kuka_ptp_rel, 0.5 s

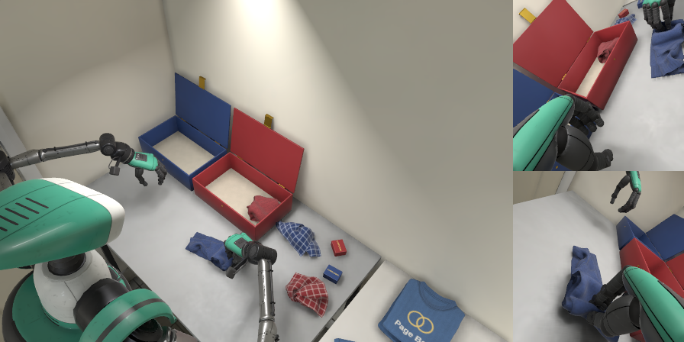R joints 52 49 -58 102 95 -54 -49, 462 -76 37, 2 19 -98, 14 97 19, 2, tips 15 34 125, 23 51 126, 5 52 126, -13 49 122, -28 49 109. L joints 118 92 -115 120 92 -48 -11, 450 314 135, 1 1 -100, -81 59 0, 36, tips 15 -21 124, 21 -72 125, 4 -72 125, -12 -72 121, -27 -75 109. Torso joints 228. Base. Camera 0 -622 1205, 50 47 -73, 67 -74 -1

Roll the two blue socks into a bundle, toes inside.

R: PTP_REL {A1 7.53, A2 -4.14, A3 -2.71, A4 0.08, A5 -4.78, A6 -9.40, A7 6.75}
R: GRIP(0.0)
L: GRIP(36.2)
